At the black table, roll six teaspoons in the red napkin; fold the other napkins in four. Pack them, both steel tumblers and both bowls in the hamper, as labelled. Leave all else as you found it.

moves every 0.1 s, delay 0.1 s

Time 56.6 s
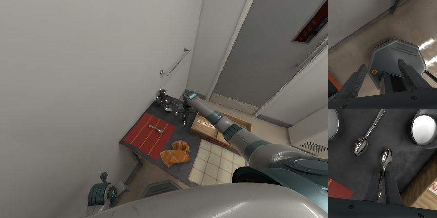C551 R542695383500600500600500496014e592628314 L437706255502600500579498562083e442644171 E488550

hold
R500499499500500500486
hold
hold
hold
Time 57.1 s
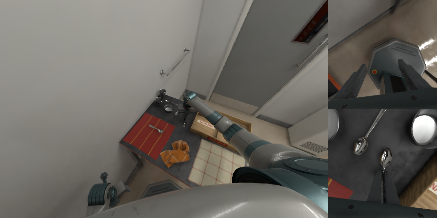C551 R543695383500600500600500496006e592628314 L437706255502600500579498562083e442644171 E488550

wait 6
R499492498
R497485498
R496476497
R494471496
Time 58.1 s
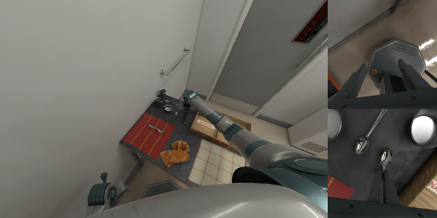C551 R542693383500600500600500496006e592628314 L437706255502600500579498562083e442644171 E488550

R492470495500499500500
R489473494500497500500
R483481493500494500500
R477488491500490500500
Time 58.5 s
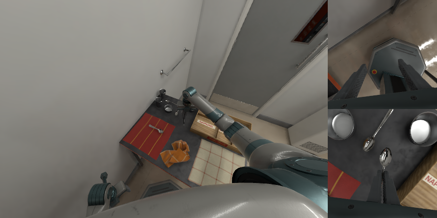C551 R539684381500600500600500497006e593626315 L437706255502600500579498562083e442644171 E488550

R468494489500486500500e486498509
R461497487500482500500
R456499486500480500500
R453500485500479500500
